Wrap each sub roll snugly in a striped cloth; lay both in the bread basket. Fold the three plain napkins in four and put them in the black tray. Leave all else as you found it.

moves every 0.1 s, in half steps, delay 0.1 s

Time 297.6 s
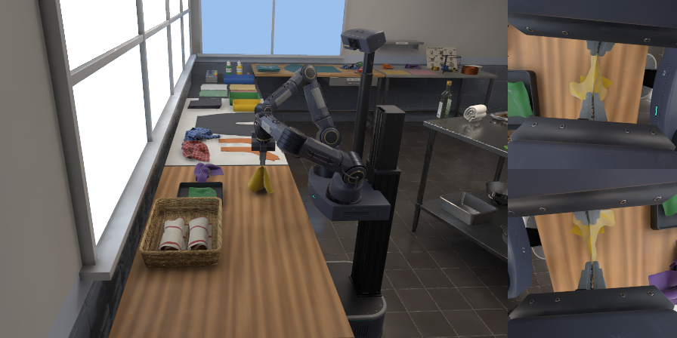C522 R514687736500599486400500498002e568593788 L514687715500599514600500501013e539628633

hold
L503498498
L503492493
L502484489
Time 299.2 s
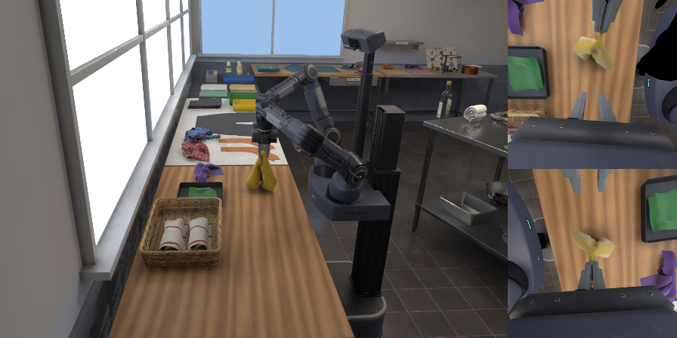C522 R515671721500599488400500498002e567592783 L514668689500599514600500500023e555621615

R508486438503498501500 L502490447e527504468
R509494440503498501500 L502494447498504501500e527504468
R508504442503500501500 L501502450499506503500
R507512441 L500506448499508503500
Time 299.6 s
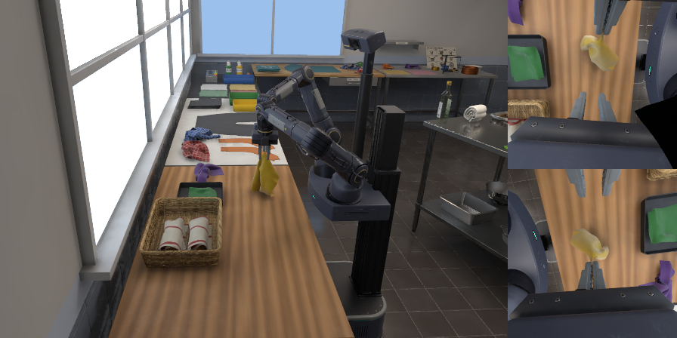C522 R517669708500600491400500497002e561593775 L514667678499599514600501497026e561622608

R508520442503500501500 L499510446500510500500
R507522444 L502512447500510500500
R507528444503500501500 L501516445499508503500e523520469
R507530444 L500516448499508503500
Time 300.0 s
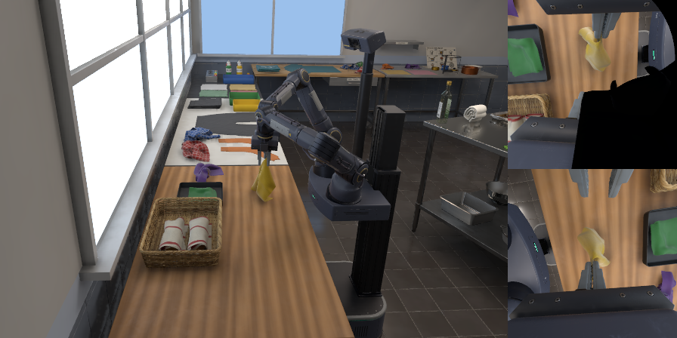C522 R518674696500600493400500498002e555595766 L514669666499599514599502490026e567625602

R508532445503500501500 L500518448498508501500
R506532449 L498520449498508501500
R508534452503500501500 L499520451500510500500
R505534456 L499520451500510500500
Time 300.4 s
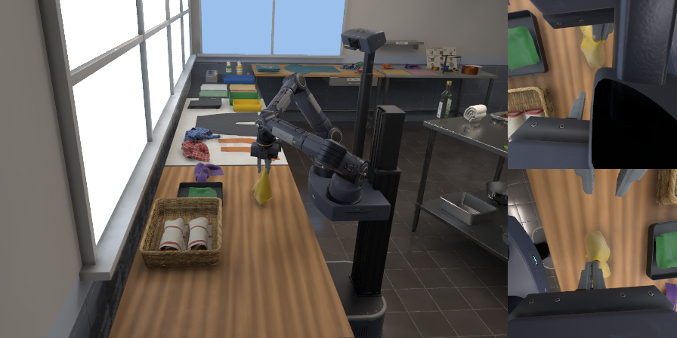C522 R519682684500600495400500498002e550599755 L513674655499599514599503483026e572628596

R506536458503500501500 L499520451499510503500e518526477
R505536459 L499520453499510503500
R505540459 L499522453499512503500
R504542462501500502500 L500524455499512503500
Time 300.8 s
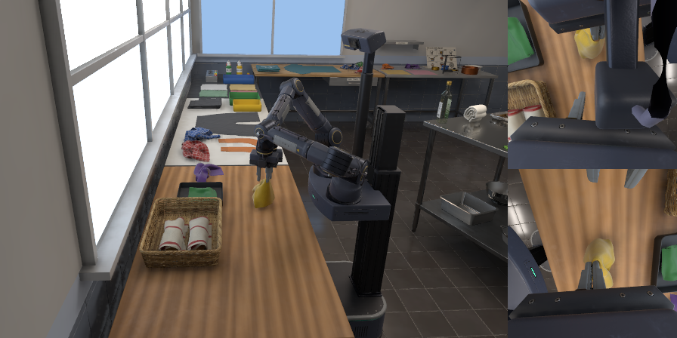C522 R520690675500600497400500498002e546604745 L513679644499599514597504476026e576633591

R507548462503500501500 L497526454499512503500
R507550462 L497528454498510501500
R505552466 L498530456498510501500e512528485
R504552469501500502500 L499530458499512503500e514530484
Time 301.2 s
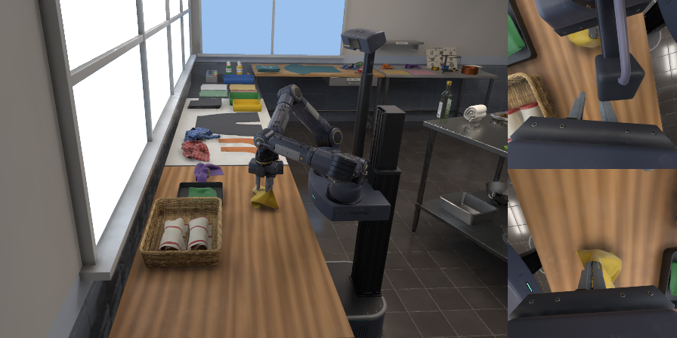C522 R521701666500600498400500498002e544610735 L512685634499599514595505468026e580638588

R503550472503500501500 L499528461501510502500e512528485
R504542476 L500522467500508500500e508520490
R504532483 L499518477498506501500
R504522491 L500512486498504501500
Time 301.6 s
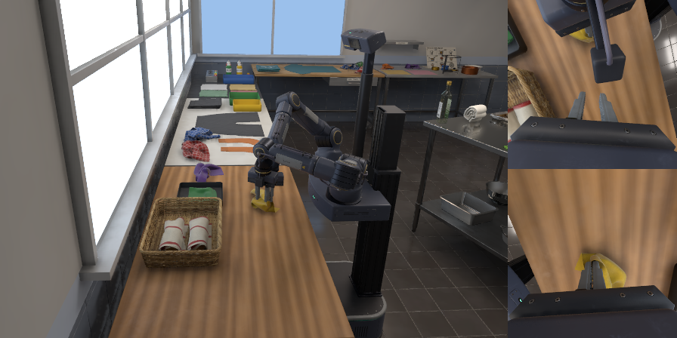C522 R521710661500600500400500498002e542616728 L511691626499599514592506461026e582643586

R502510496501500502500 L500504493
L502500499500502500500
hold
hold
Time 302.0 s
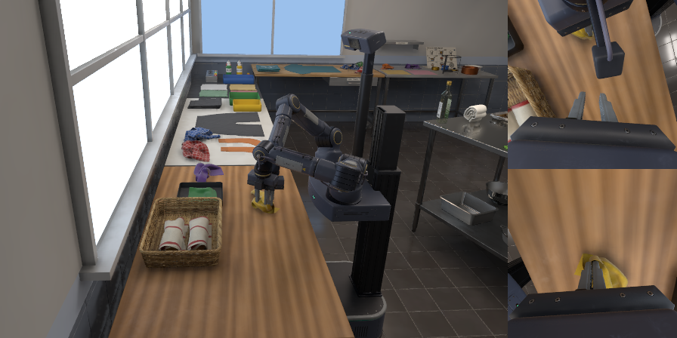C522 R521712660499600500400499498002e542617727 L511691625500599514591506460026e582643585

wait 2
L502498503
R500498504
hold
L502498503
hold
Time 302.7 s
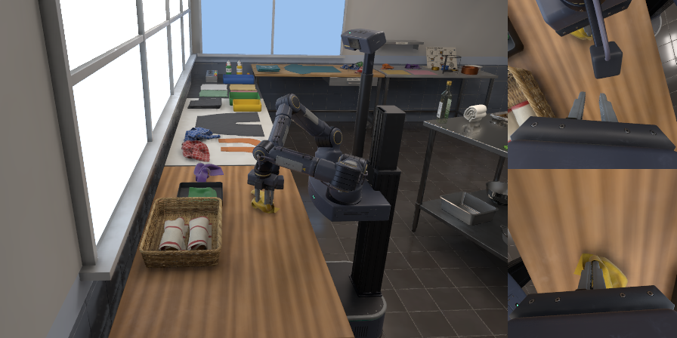C522 R521712660500600500400500498002e542617727 L511691626500599514591506460026e582643585

hold
R492502495
R483506487
R477508486 L503498498498496501500
R478510488 L505498492498490501500
